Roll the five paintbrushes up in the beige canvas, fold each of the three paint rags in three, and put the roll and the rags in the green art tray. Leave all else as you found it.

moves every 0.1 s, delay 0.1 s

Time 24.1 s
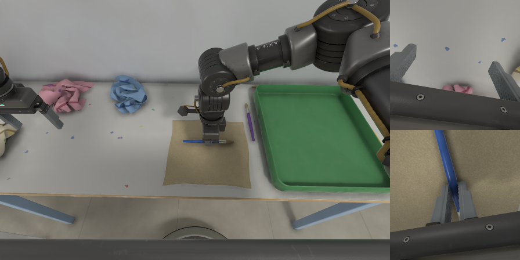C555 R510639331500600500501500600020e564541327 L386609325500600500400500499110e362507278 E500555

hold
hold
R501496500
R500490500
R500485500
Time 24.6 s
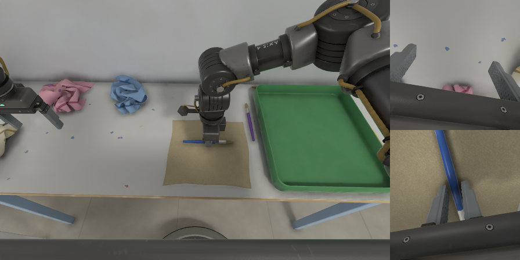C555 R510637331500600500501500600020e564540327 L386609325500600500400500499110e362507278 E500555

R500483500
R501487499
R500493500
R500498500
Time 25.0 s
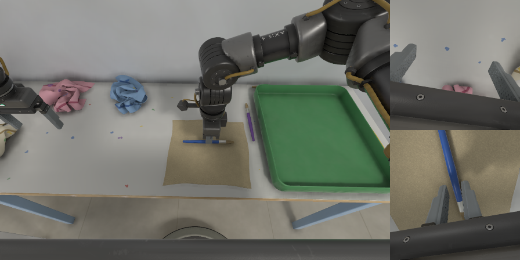C555 R510632331500600500502500600020e565536327 L386609325500600500400500499110e362507278 E500555

hold
hold
R507498504500508500500
R515497508500515500500
R520496511500520500500
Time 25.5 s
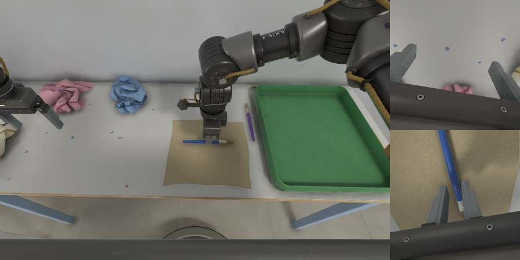C555 R512632332500600500508500600020e568536327 L386609325500600500400500499110e362507278 E500555

R521496511500520500500
R520495511500520500500
R519495511500520500500
R519496511500520500500
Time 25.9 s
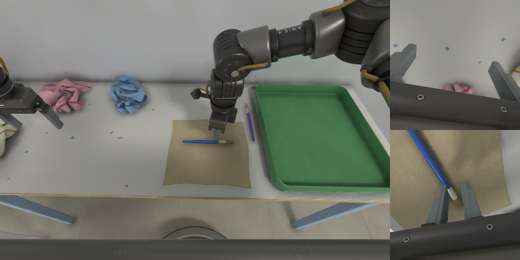C555 R519630336500600500534500594020e575536326 L386609325500600500400500499110e362507278 E500555

R519496511500520499500
R520496511500520499500e515495497
R519495511500520500503
R519496511500520500500
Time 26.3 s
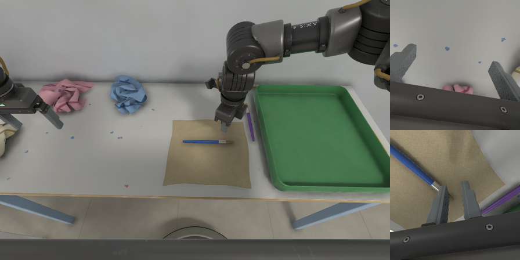C555 R526629340500600500555500583020e579535325 L386608325500600500400500499110e362506278 E500555

R519495511500520500500e514493496
R520496511500520500500e511490496
R520495511500520500500e512491496
R519496511500520500500
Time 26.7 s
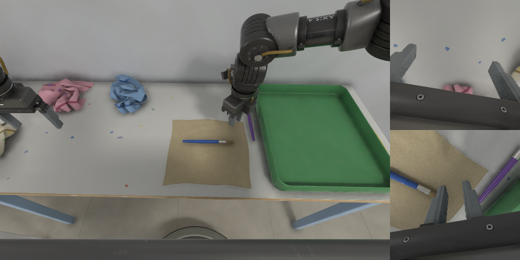C555 R534627345500600500578500563023e586532323 L386608325500600500400500499110e362506278 E500555

R519496511500519500500
R519496511500519500500
R519496510500520500500
R516500509500519499500
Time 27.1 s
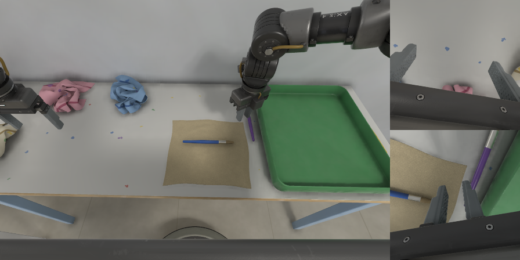C555 R541626349500600500590500543023e590532322 L386609325500600500400500499110e362507278 E500555

R513505507500518499500
R510508507500517500500
R510509506500517500500
R510509506500517500500
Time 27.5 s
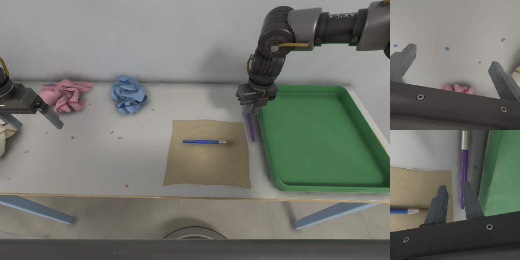C555 R547627353500600499599500516023e594536322 L386609325500600500400500499110e362507278 E500555

R510508505500516500500
R506505504500510500500
hold
R500500500501501500500
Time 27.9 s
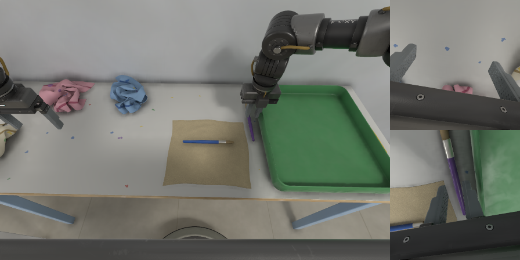C555 R550630355500600499600500499023e595538322 L386609325500600500400500499110e362507278 E500555

hold
hold
hold
R500506500
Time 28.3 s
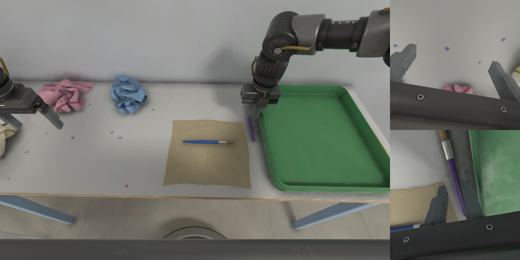C555 R550630354500600500600500498023e596538322 L386609325500600500400500499110e362507278 E500555

R500513500
R500518500
R499517500
R499513500
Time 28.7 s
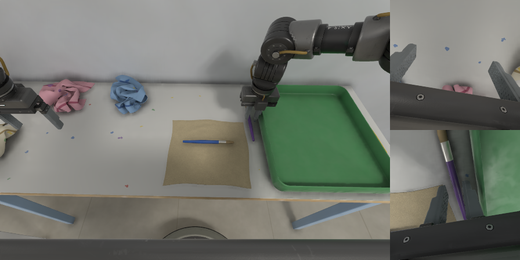C555 R550635354500600500600500498023e595542322 L386609325500600500400500499110e362507278 E500555

R500509500
R500507500
R500506500
R500504500
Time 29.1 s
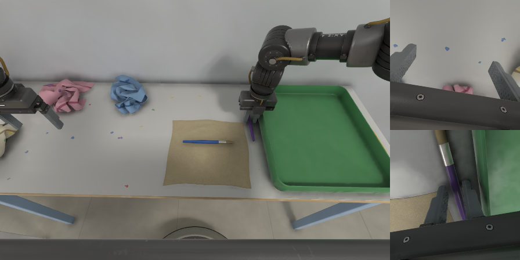C555 R550639355500600500600500498023e594544322 L386609325500600500400500499110e362507278 E500555

R500502500
hold
hold
hold
R500500500500500500497
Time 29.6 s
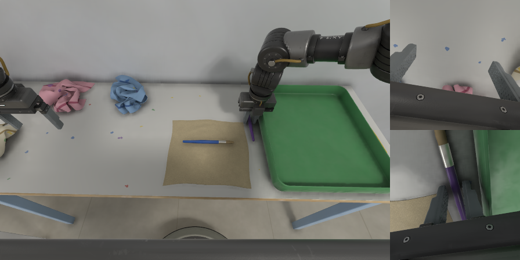C555 R550640355500600500600500498023e594544322 L386609325500600500400500499110e362507278 E500555

hold
R500500500500500500497
hold
R500500499500500500497
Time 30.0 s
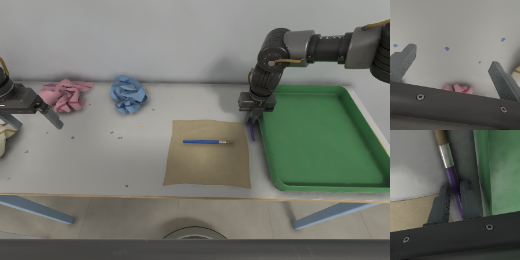C555 R550640355500600500600500498017e594544322 L386609325500600500400500499110e362507278 E500555

hold
R501500500500500500497
hold
R500499500500500500497
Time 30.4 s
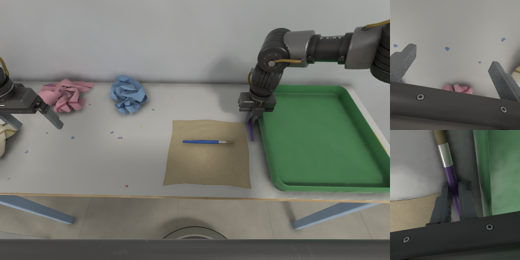C555 R550640355500600500600500498012e594544322 L386609325500600500400500499110e362507278 E500555

hold
hold
R500500500
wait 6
R499492500
R498484500
R496478500e499482499
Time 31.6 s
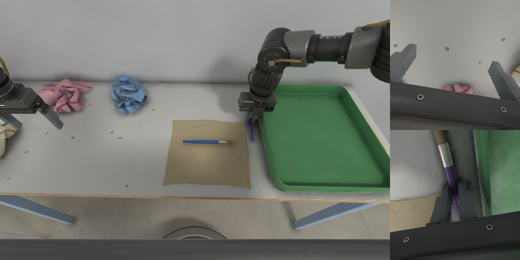C555 R549638354500600500600500498012e594543322 L386609325500600500400500499110e362507278 E500555

R496479499500499500500
R492486495500493500500
R487494491499486500500
R484500489499481500500
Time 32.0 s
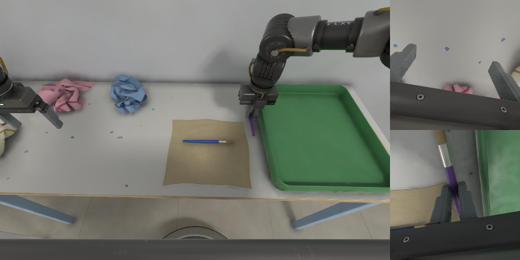C555 R548631354500600500600500501012e594537322 L386608325500600500400500499110e362506278 E500555

R484500489500480500500
R484500489500481500500
R484500488500481500500
R484500488500481500500
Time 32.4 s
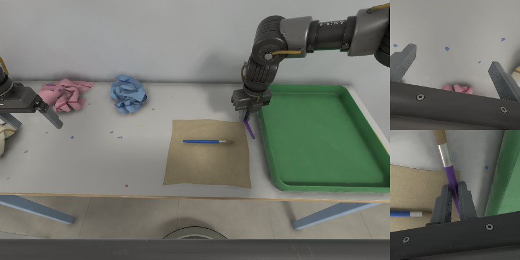C555 R541631349500600500596500530012e589536323 L386608325500600500400500499110e362506278 E500555

R484500488500481500500
R483500489500481500500
R483500489500481500500
R483500489500480500500
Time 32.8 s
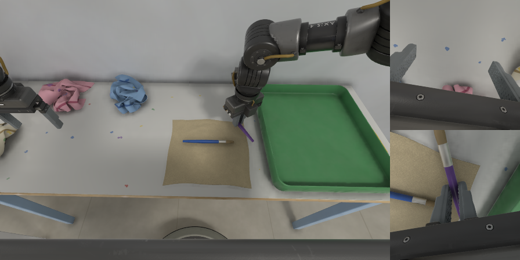C555 R535631345500600500586500550012e586536324 L386608325500600500400500499110e362506278 E500555

R484500489500481500500
R484500488500481500500
R484499488500481500500
R484499488500481500500
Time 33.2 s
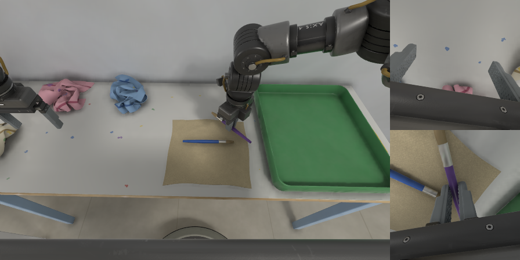C555 R528631340500600500568500573012e579534325 L386608325500600500400500499110e362506278 E500555

R484500489500481500500e485495502
R484500489500481500500e484493501
R483500488499481500500e483494501
R484500488499481500500e485498501
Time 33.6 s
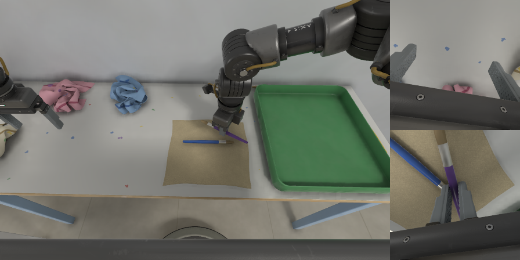C555 R521631336501600500547499588012e573533326 L386608325500600500400500499110e362507278 E500555

R484499489500481501500
R484500489500481501500
R484500488500480500500
R483500488500480500500
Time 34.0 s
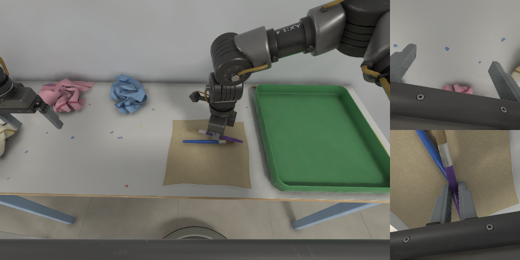C555 R515631331500600500522500597012e567532326 L386608325500600500400500499110e362506278 E500555

R484500489500482500500
R490503493500489500500
R496506497500495500500
R500509500
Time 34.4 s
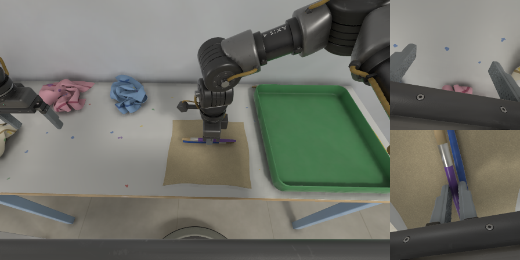C555 R510632328500600500502500600012e563532326 L386608325500600500400500499110e362506278 E500555

R501509500
R501508500
R500507500
R500505500
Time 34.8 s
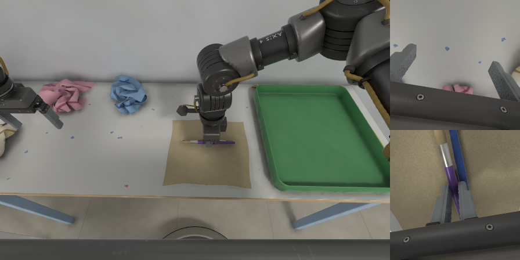C555 R510635328500600500502500600012e563535326 L386608325500600500400500499110e362506278 E500555

hold
hold
hold
R500500500500500500508
hold
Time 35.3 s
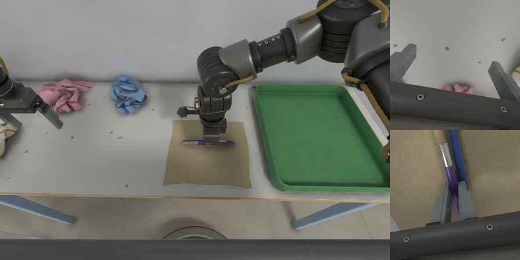C555 R510636328500600500502500600012e563535327 L386608325500600500400500499110e362506278 E500555

hold
hold
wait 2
R500496499
R500490499
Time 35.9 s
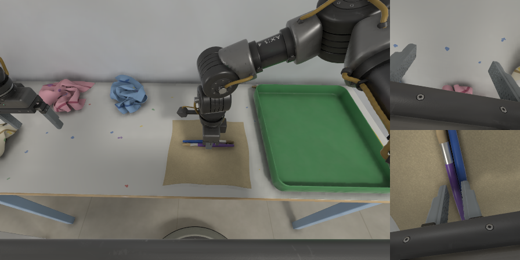C555 R510636328500600500502500600020e563535327 L386608325500600500400500499110e362506278 E500555

R500485500
R500484500
R500487500
hold
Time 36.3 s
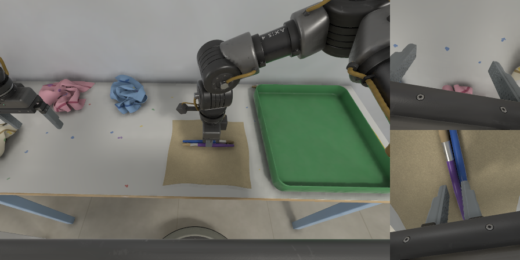C555 R510631328500600500502500600020e563531326 L386608325500600500400500499110e362506278 E500555

hold
hold
R516490507
R532481514
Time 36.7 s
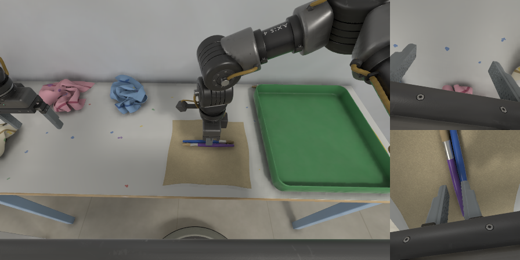C555 R510630328500600500502500600020e563531326 L386608325500600500400500499110e362506278 E500555

R542474519
R543476519e539477490
R543480521e536483490
R543486524e535488490
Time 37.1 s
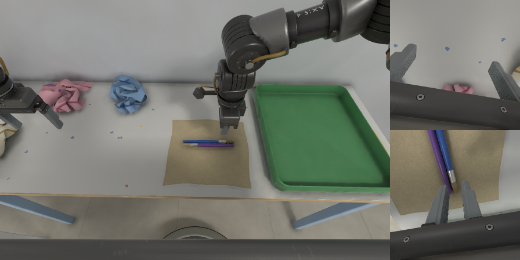C555 R524621334500600500502500600020e577524323 L386608325500600500400500499110e362506278 E500555

R544490526
R545491527
R545491527
R544491526500500500503
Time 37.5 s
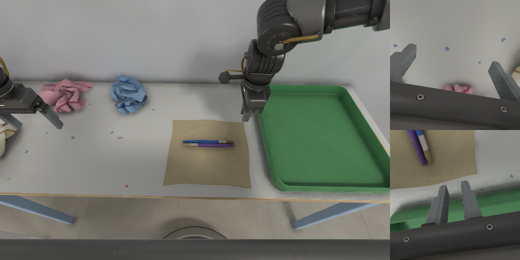C555 R543616345500600500502500600020e593520318 L386609325500600500400500499110e362507278 E500555

R544491526
R545491526
R545491526
R545491526
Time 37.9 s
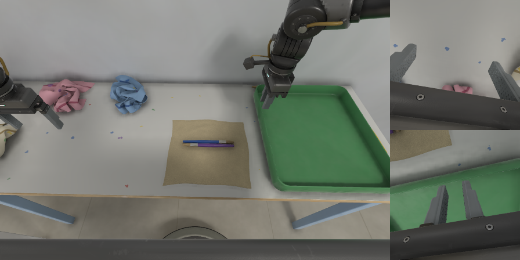C555 R560613355500600500501500600023e601519315 L386609325500600500400500499110e362507278 E500555

R545491527
R544491527
R544490527
R541491525e500504501
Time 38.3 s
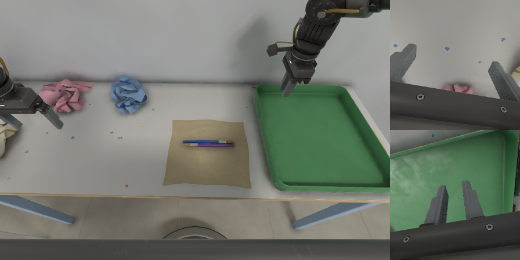C555 R578609366500600499502501600023e604519314 L386609325500600500400500499110e362507278 E500555

R528494516e500506502
R512498506e500504501
hold
hold
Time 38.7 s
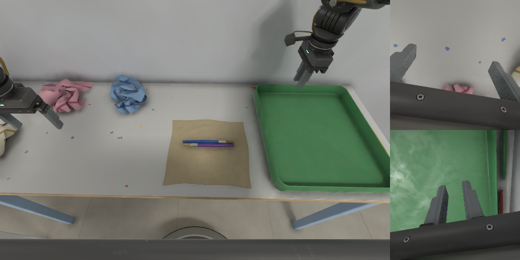C555 R587607371500600500502500600023e604520314 L386608325500600500400500499110e362506278 E500555

hold
hold
R513503495500507500500
R526504490500515500500
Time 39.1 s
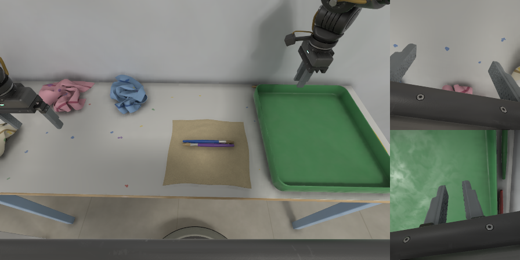C555 R587607371500600500502500600023e605520314 L386608325500600500400500499110e362506278 E500555

R535506486500520500500
R535506486500519500500
R535506486500519500500
R534506486500519500500
